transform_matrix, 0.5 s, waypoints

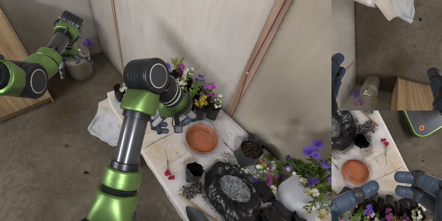R 529 70 1020, 0 0 -100, -89 45 0, 21, tips 0 -20 129, 12 19 131, -12 19 131. L 430 672 864, 13 14 -98, -99 -8 -14, 126, tips 0 75 145, 12 -74 147, -12 -74 147. Camera 296 -172 1546, 39 46 -79, 80 -59 5
right matrix: -0.449 -0.894 0.001 0.529 -0.894 0.449 0.005 0.070 -0.005 0.002 -1.000 1.020; gripper: 0.021; thumb: 0.000 -0.020 0.129; index: 0.012 0.019 0.131; middle: -0.012 0.019 0.131
left matrix: 0.102 -0.986 0.130 0.430 -0.986 -0.084 0.143 0.672 -0.130 -0.143 -0.981 0.864; gripper: 0.126; thumb: 0.000 0.075 0.145; index: 0.012 -0.074 0.147; middle: -0.012 -0.074 0.147

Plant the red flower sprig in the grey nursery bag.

right matrix: -0.449 -0.894 0.001 0.530 -0.894 0.449 0.005 0.069 -0.005 0.001 -1.000 0.895; index: 0.012 0.019 0.130; middle: -0.012 0.019 0.130
left matrix: 0.103 -0.986 0.130 0.430 -0.986 -0.084 0.143 0.672 -0.130 -0.142 -0.981 0.739
